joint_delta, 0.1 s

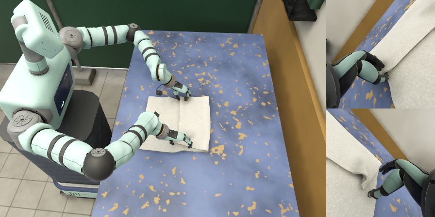R joints 105 50 -105 103 -164 76 -93, 616 -124 36, 21 -3 -98, 97 -14 21, 62, tips 12 2 104, 18 76 105, 3 77 105. L joints 75 51 -65 99 63 -83 94, 612 136 17, 5 0 -100, -100 1 -5, 21, tips 13 -23 104, 17 -57 105, 3 -56 105. Torso joints 167. Base. Camera 612 -588 979, -8 56 -82, 100 8 -4

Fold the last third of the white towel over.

R506481502497503515502501t500500500i500500500m500500500 L499499500498500501499501t500500500i500499500m500500500 B500500500
